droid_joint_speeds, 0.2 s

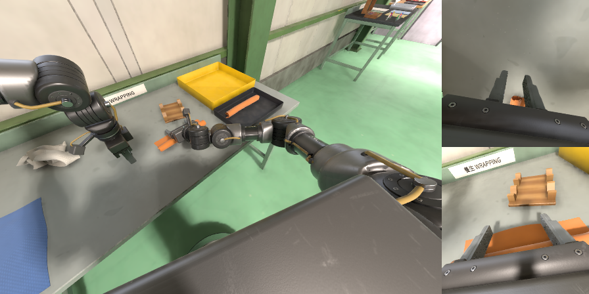R joints 60 23 -84 101 1 -59 -105, 661 -24 38, 86 31 -40, 34 -94 -1, 89. L joints 113 20 -117 104 -67 16 102, 519 164 86, 0 0 -100, 94 34 0, 29. Torso joints 634. Base. Head -22 52. Camera 120 -28 523, 57 -23 -79, -37 -93 0

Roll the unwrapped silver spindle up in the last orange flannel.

[0.00, 0.00, -0.02, 0.02, 0.03, -0.01, -0.01, 0.19, 0.00, 0.00, 0.00, 0.01, 0.00, 0.00, 0.01, 0.74, 0.000, 0.000, 0.000, 0.00, 0.00, 0.00]
